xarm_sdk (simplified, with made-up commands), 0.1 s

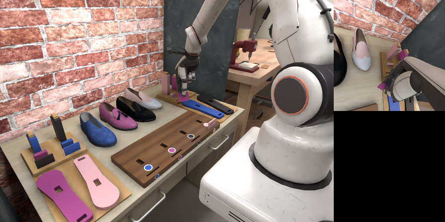R 599 -281 98, -18 14 -97, 80 -55 -23, 0, tips 21 54 176, 34 74 179, 9 76 178, -14 60 80, -31 59 72. Base. Camera 28 453 495, 60 -64 -48, -73 -68 0
arm.set_servo_cartesian([598.6, -280.6, 98.2, -167.0, -0.7, 55.2])
arm.set_gripper_position(0)
arm.move_thumb(21.3, 54.3, 176.2)
arm.move_index(34.0, 73.9, 178.7)
arm.move_middle(9.1, 75.5, 177.6)
arm.move_ring(-14.2, 60.3, 79.6)
arm.move_little(-31.2, 59.4, 72.2)
base.move(0.0, 0.0, 0.0)

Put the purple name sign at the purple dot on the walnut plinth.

arm.set_servo_cartesian([574.2, -257.6, 103.3, -163.9, 0.1, 42.7])
arm.move_thumb(23.4, 73.5, 169.5)
arm.move_index(31.1, 62.9, 174.6)
arm.move_middle(7.7, 66.8, 173.5)
arm.move_ring(-14.5, 59.8, 80.0)
arm.move_little(-30.7, 59.3, 72.2)
base.move(-0.1, -0.1, 0.0)
